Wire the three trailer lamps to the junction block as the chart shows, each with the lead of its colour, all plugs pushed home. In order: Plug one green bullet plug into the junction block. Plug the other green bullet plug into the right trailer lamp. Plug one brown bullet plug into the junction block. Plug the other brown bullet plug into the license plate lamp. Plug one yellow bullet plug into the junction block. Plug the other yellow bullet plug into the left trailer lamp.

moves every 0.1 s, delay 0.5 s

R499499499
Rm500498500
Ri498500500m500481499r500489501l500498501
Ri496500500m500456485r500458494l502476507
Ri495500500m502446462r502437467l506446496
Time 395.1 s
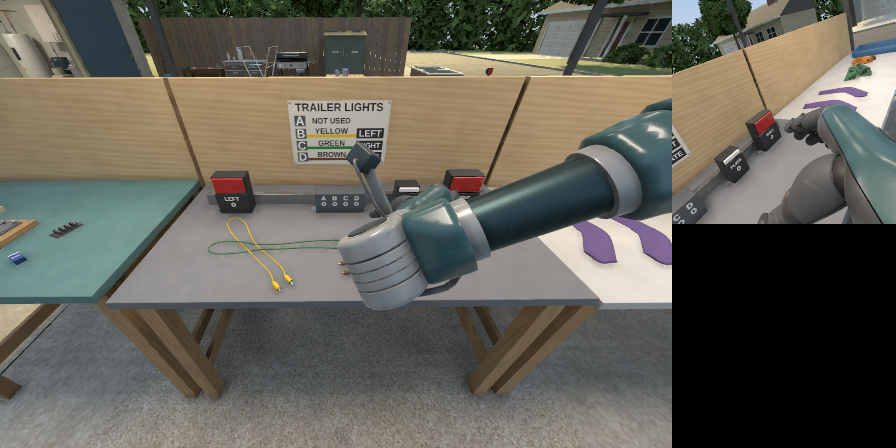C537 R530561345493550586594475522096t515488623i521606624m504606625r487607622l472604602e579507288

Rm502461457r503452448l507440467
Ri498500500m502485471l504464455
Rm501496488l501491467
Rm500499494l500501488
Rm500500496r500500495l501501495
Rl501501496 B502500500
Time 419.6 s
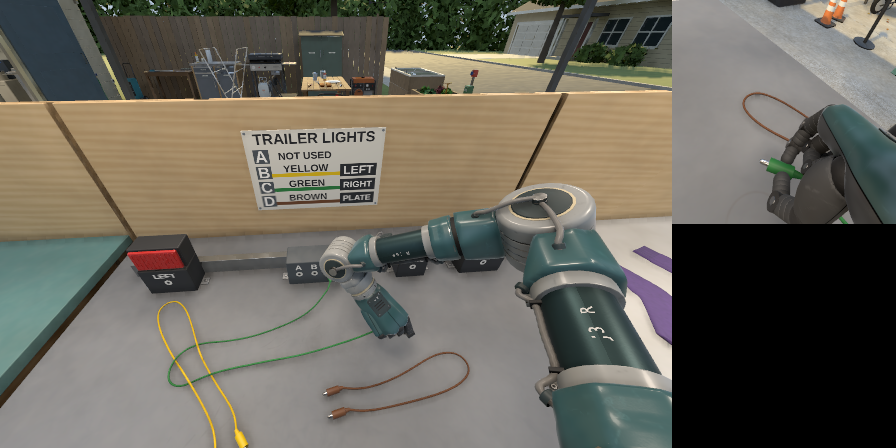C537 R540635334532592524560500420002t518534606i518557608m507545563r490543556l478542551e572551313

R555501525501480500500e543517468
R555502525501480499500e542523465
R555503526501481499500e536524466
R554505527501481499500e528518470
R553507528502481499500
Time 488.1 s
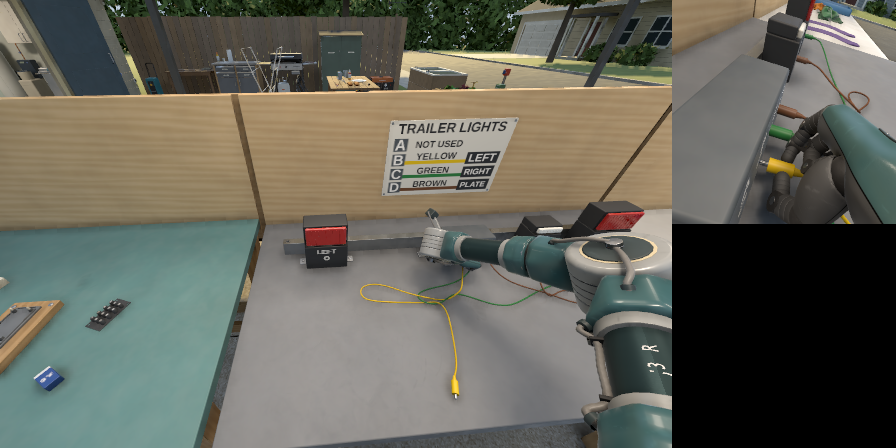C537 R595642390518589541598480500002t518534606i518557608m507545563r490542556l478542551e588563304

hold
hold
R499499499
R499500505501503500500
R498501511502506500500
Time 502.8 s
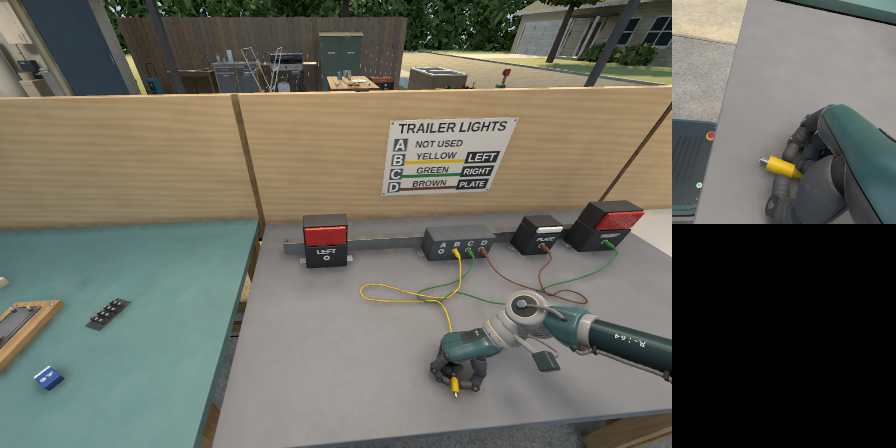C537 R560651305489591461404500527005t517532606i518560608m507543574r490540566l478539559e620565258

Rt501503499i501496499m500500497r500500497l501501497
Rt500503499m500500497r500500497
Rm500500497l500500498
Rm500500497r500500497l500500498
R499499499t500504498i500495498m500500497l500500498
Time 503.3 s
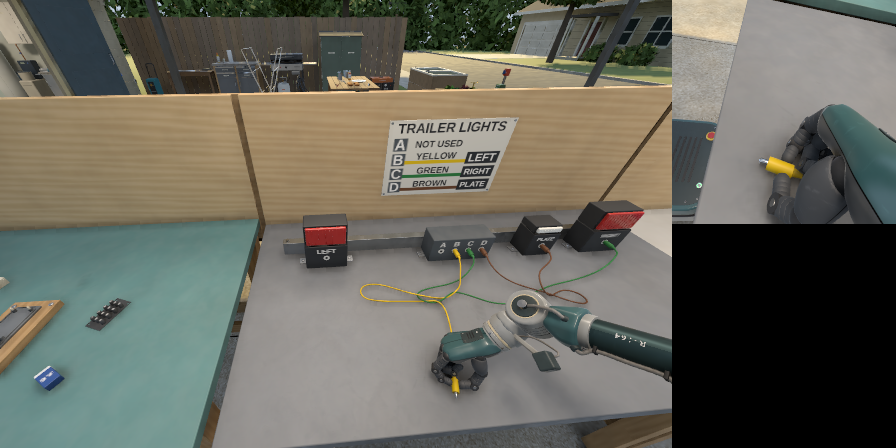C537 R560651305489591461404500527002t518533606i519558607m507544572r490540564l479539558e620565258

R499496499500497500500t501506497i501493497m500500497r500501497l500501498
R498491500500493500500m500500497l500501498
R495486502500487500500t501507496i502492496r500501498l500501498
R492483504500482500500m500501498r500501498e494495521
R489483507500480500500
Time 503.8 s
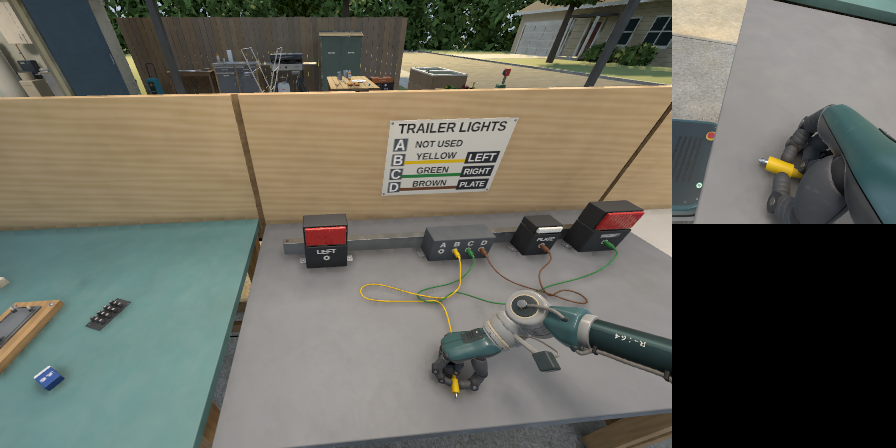C537 R560651305489591461404500527002t518533606i519558608m507544567r490540560l479540555e620565258

R488483508500479500500
R486485509500480500500r499502499l500501499
R485487510500480500500
R483489511500480500500
R483490512500479499500
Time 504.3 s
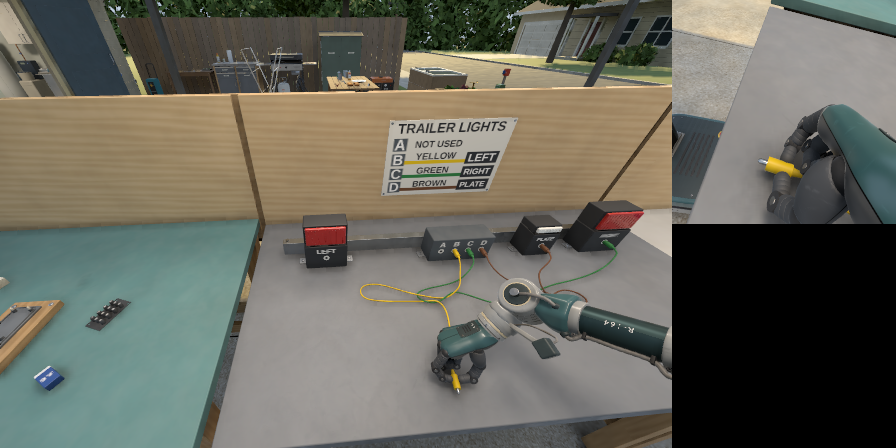C537 R559646306497591460400500508002t518534606i520557608m507544563r490541557l478541552e617563266

R482491512500479499500
R482492513500480500500
R483494513500480500500
R483495512500480500500
R482495512500480500500
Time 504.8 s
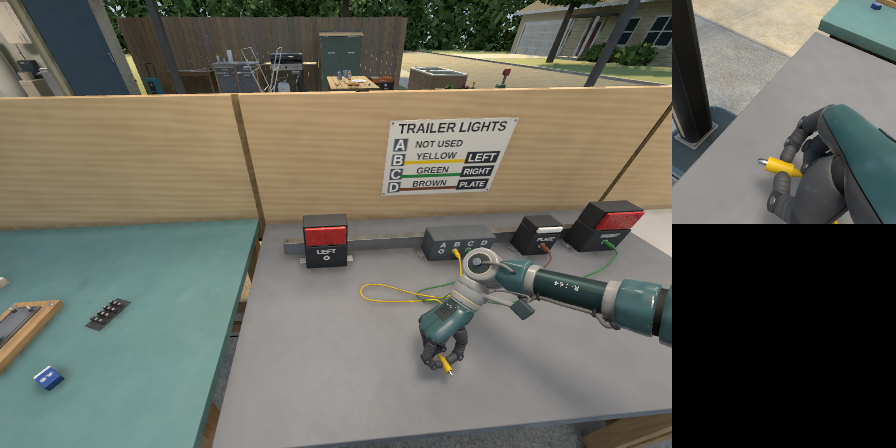C537 R552639312511591461404500472002t518534606i520557608m507545563r489543556l478542551e609562282

R482495512501480500500
R482495512501480500500e471497525
R483496512500480500500e469497524
R483497513500480499500
R483498513500480499500
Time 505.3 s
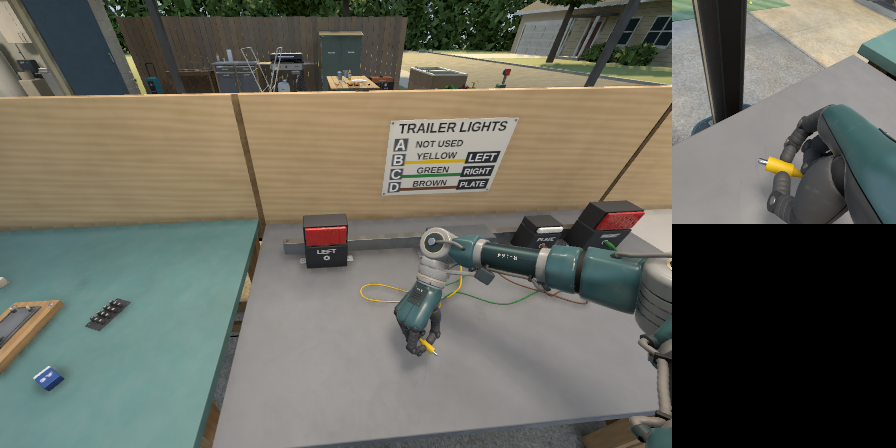C537 R545636319524591467420500440002t518534606i520557608m507545563r489543556l478542551e596561297

R483497512501480500500
R483498512501479500500
R483498512500479500500
R482498513500480500500
R483499513500480500500
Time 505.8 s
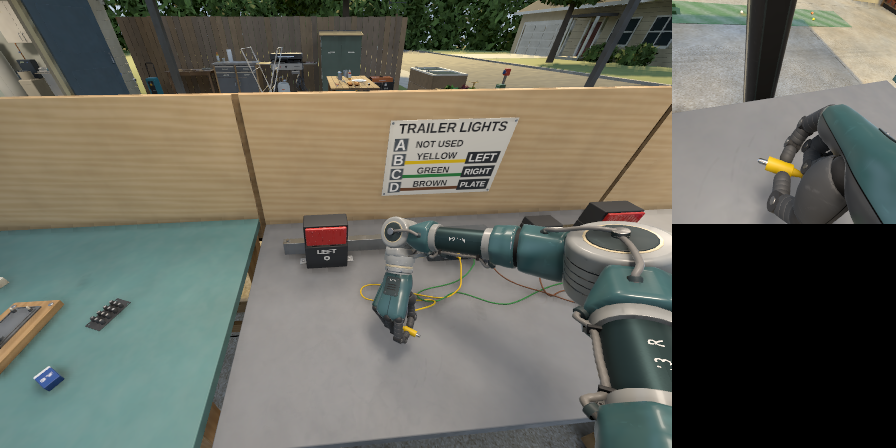C537 R537634327534591478446500416002t518534606i520557608m507545563r489543556l478542551e581560309

R483499513501480500500
R484500512500480500500e470496508
R484499512500480500500e467490508
R484500512500480500500e467491507
R483500513501479500500
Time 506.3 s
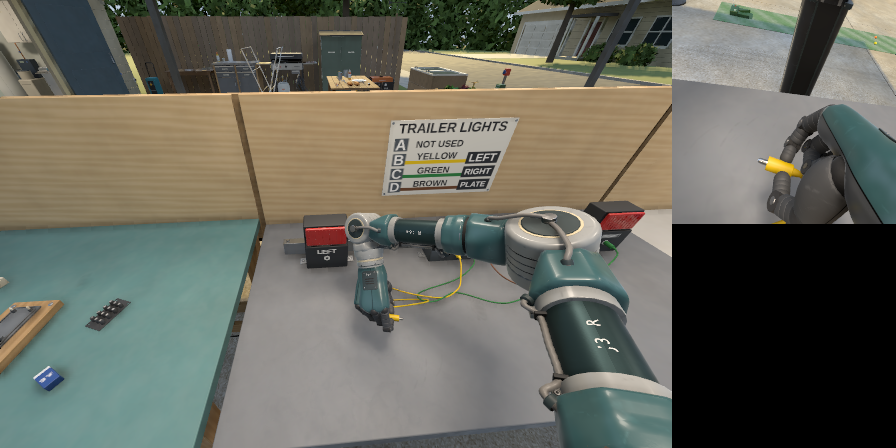C537 R529633334539592492480500402002t518534606i520557608m507545563r489543556l478542551e566560315

R484501513501479500500
R484500513501480500500
R485500513501480500500
R485501513500480500500
R485501513500480500500
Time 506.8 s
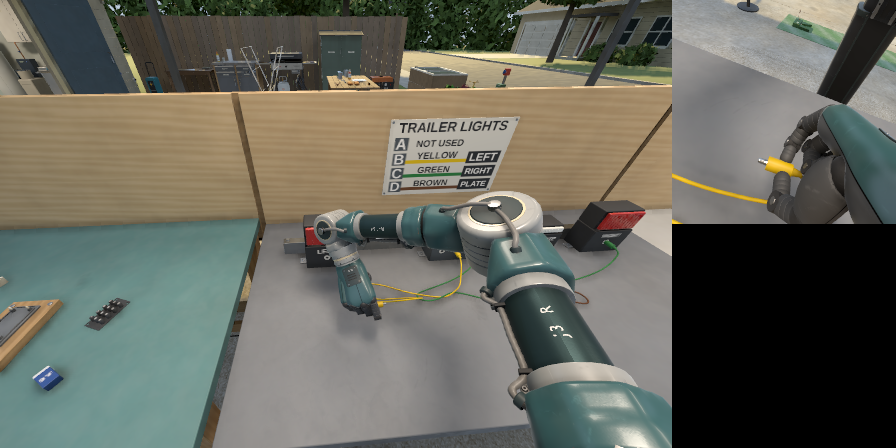C537 R521633342540592506516499401002t518534606i520557608m507545563r489543556l478542551e551557319

R485502513501480500500
R485502514501479500500
R485502514500479500500
R485502514500480500500
R485503514501480500500t502507497
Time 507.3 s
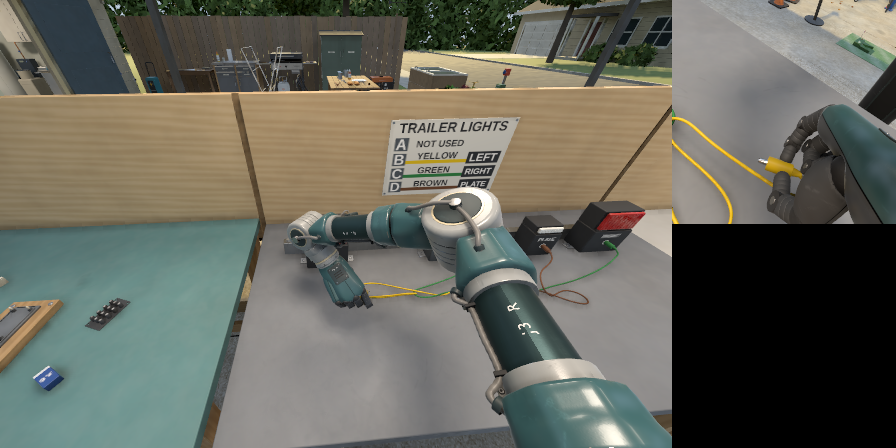C537 R514633350535592519550499413002t518534606i520557608m507545563r489543556l478542551e540557320

R486503514501480500500
R486503514501480500500
R487504514501480500500
R487505514500480500500
R488506515500480500500
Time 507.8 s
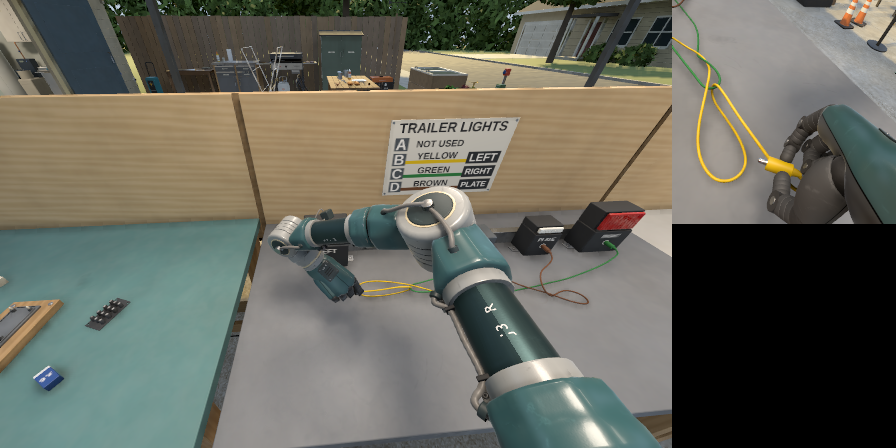C537 R506635358526592530577499436002t518534606i520557608m507545563r489543556l478542551e532556320

R489506516500479501500e501503500
R490507515501479501500e504506501
R492508514501480501500e507511502
R495507511501483500500e512513502
R498505507500486500500
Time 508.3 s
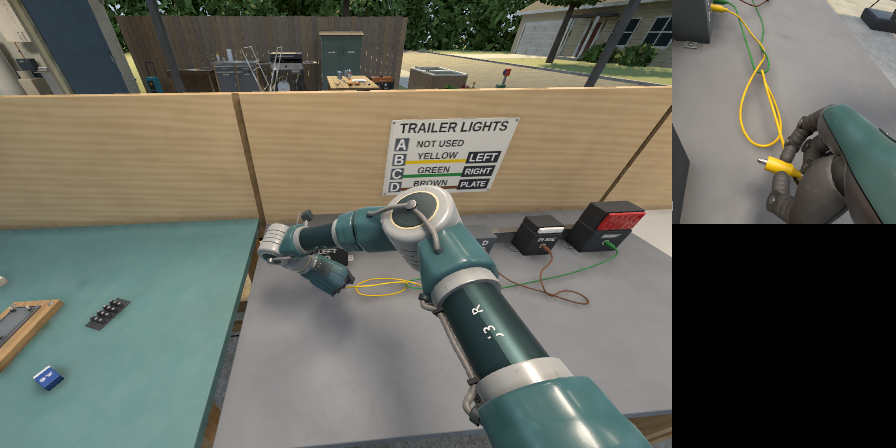C537 R499637367514592537595499468002t518534606i520557608m507545563r489543556l478542551e528556319

R498503503500491500500
hold
hold
hold
R499499504501501500500
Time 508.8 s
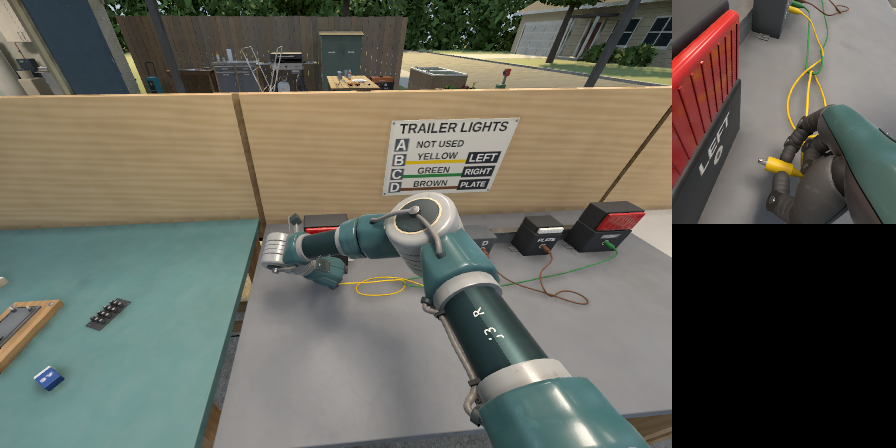C537 R495641374500592539600499501002t518534606i520557608m507545563r489543556l478542551e533560320

R498498509
R498499511501502500500
R498499510
R498499510
R498498509
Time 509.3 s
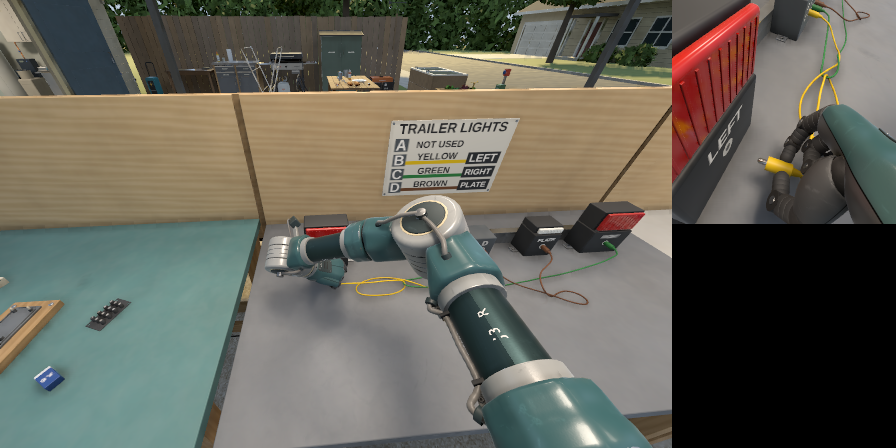C537 R495642375498592539600500506002t518534606i520557608m507545563r489543556l478542551e533560320

R498499508
R499499507
R499500504
hold
hold
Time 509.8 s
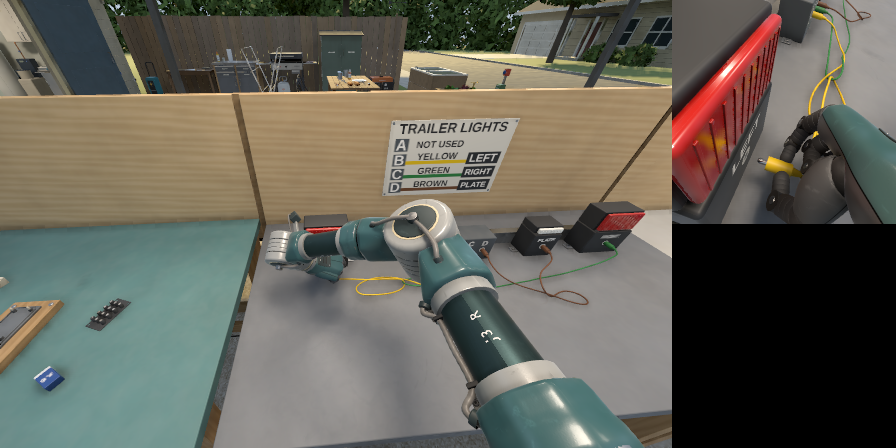C537 R494642381499592540600500504002t518534606i520557608m507545563r489543556l478542551e530562319

hold
R499498502500501500500t502513493i501487493m500500501r500499501l501499501
R498497503500502500500t503520488i503481487
R498498505500503500500t504523486i503478485
R497499506500503500500t505523485i503478484m500500499r500501500
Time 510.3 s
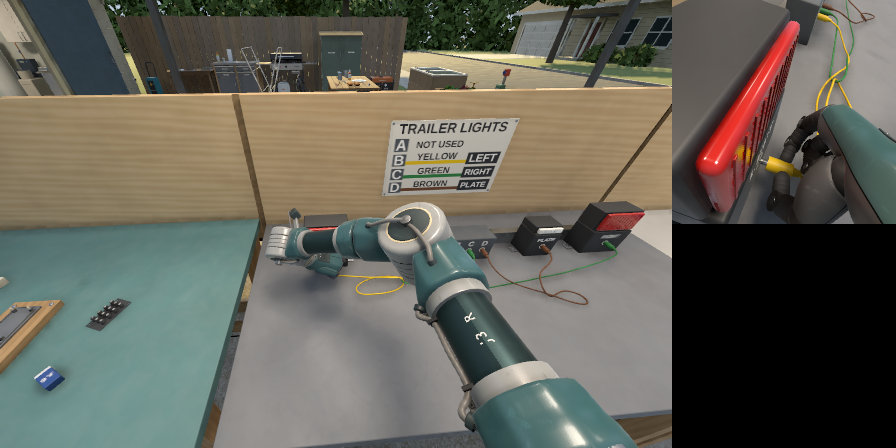C537 R494642383499591540600500504002t518534606i520557608m507545563r489543556l478542551e528563319

R498499507500503500500r500501499
R499499508501503500500i505479485l500501499e494509498
R499498508501503500500e493511499
R498499508500504500500e493512497
R498499505500504500500e494510497
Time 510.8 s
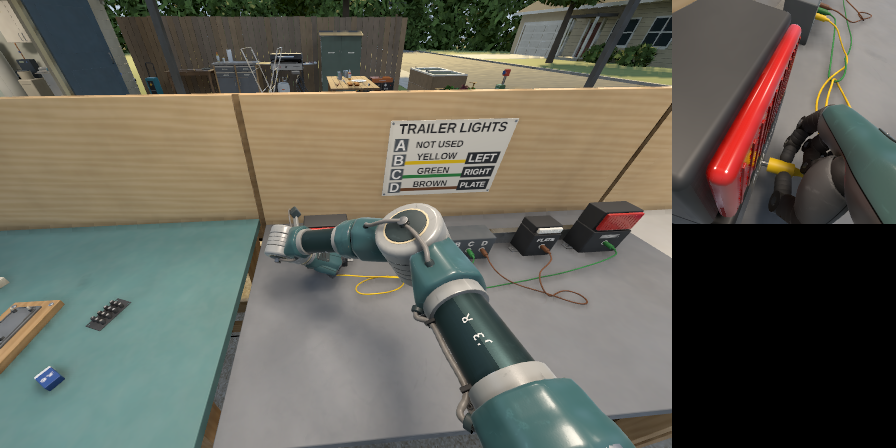C537 R493641385500592540600500501001t516535606i519556608m507545564r490542557l478541552e526564319

Re496508498
R501499501501496500500
R502498498501490500500e522497503
R502498497501492500500
R501498498500497500500
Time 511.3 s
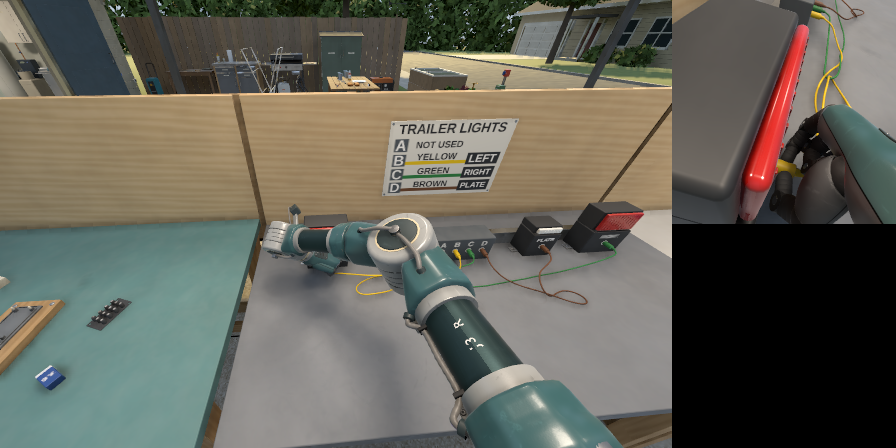C537 R493641387502592540600500497001t516535605i518557608m507545563r490543556l478542551e524568319

hold
hold
Rt504518490i504483490
Rt501506497i501494497
Rt500499500i500500499
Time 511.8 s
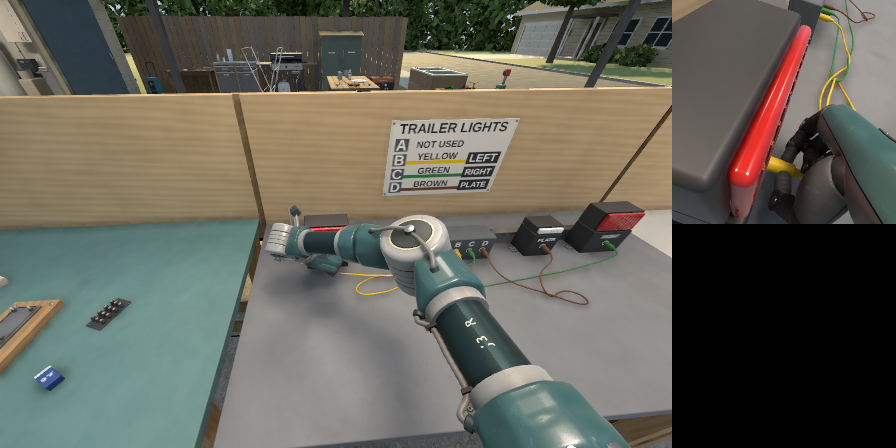C537 R493641385498591540600500504001t517535606i519557608m507545563r490543556l478542551e530568319

Ri500501500
Rt500498499i500501499
Rt500498500i500502500
Rt500495500i499505500m500500502r500499501l500499501
Ri499505500m500499506r500499502l501497503
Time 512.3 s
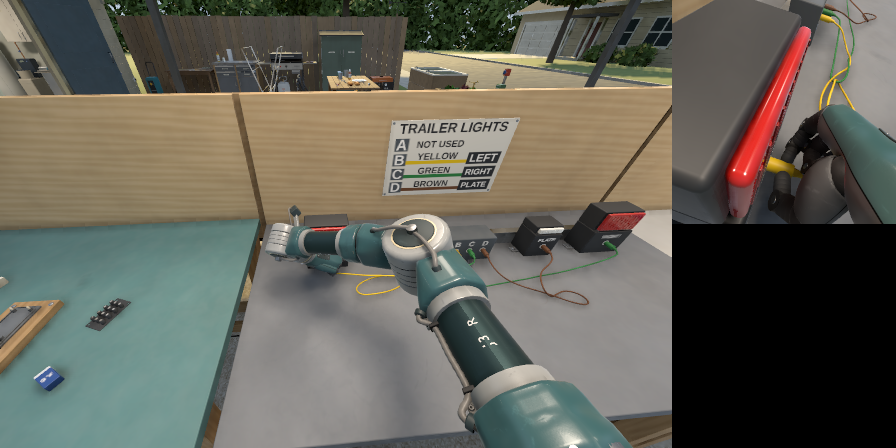C537 R494641385499592540600500504002t517534607i518557608m507545563r490543556l478542551e530568319

Rt501498500r500498506l501497504
Rt500502500m500500506r500499504l501499505
R499498497t500499500i500503500m499500505l500500503
R500494492t500498500i500504500m499500504r500500502
R501487485501501500500t500497500m500500503l500500502
R501478475502502500500r500500502
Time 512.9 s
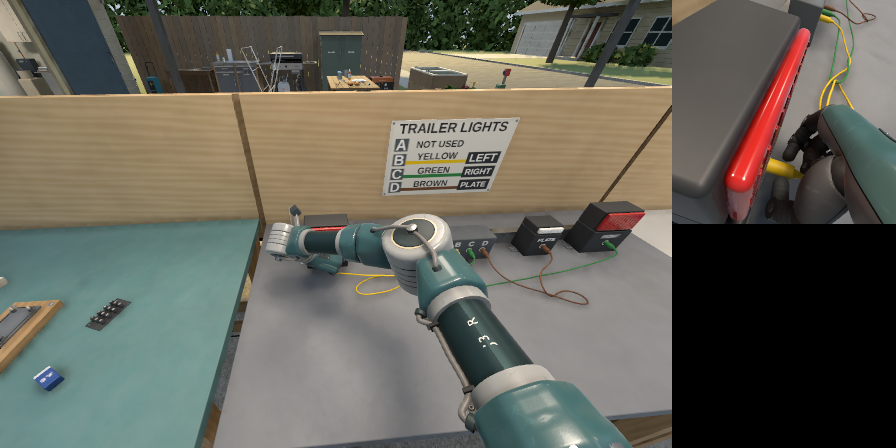C537 R494641385499592540600500504010t517528606i518563608m507544567r490542558l478540553e530568319

R502471467502504500500t500497500i500502500r500500502
R502468462502505500500t499492500i499507499r500500502l501500502
R502468460503505500500t498488503i498512503r500500502
R501468461503505500500t497485510i498515511
R501469463502505500500t499486515i499516517r500499501e503472498
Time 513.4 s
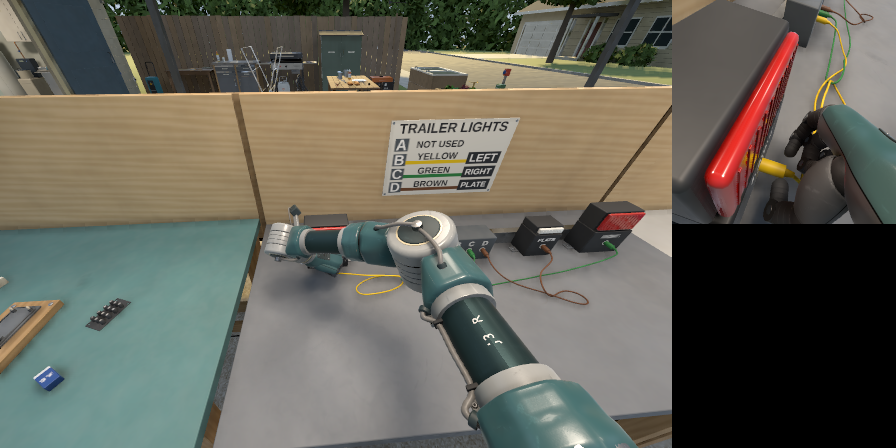C537 R494638381499591541600500503014t517527607i518568608m506544574r490541563l478539557e534564320

R501476470502505499500t500483513i499516512e498466496
R500482478502504499500t503484507i500512505e494471496
R499491488t501485501i500512499e494486498
Rt499491499e498494499
Rt498495499
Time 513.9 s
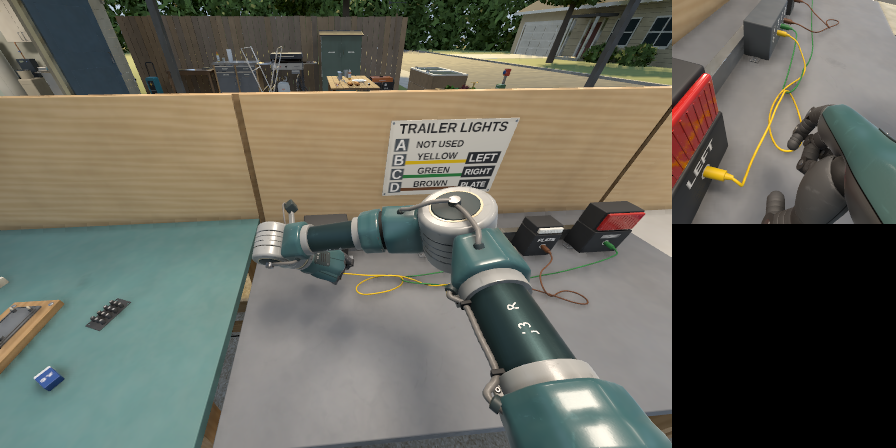C537 R495622363501589546600501495038t515511614i515584617m506544574r490541565l479539560e542552320

hold
hold
hold
hold
hold
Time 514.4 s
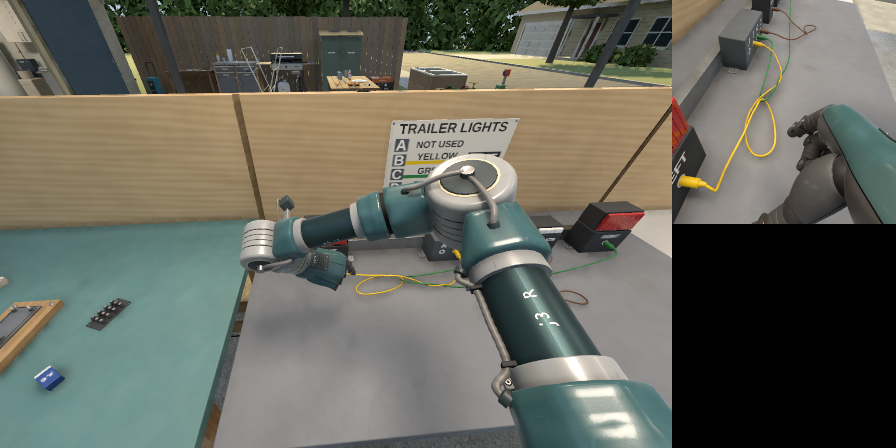C537 R496616356504588548600501491070t516489623i515605624m506544574r490540566l479539560e540544318

hold
hold
hold
hold
hold
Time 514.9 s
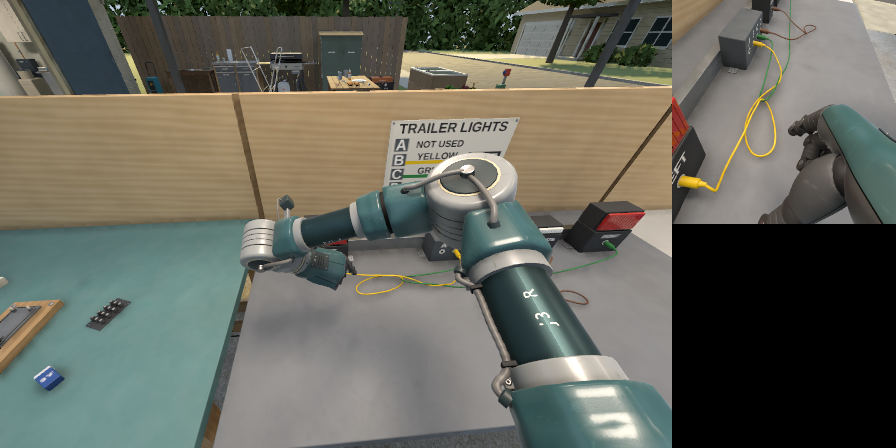C537 R496616356504588547600500491072t515488623i515605624m506544574r490540566l479539560e540544318

hold
hold
hold
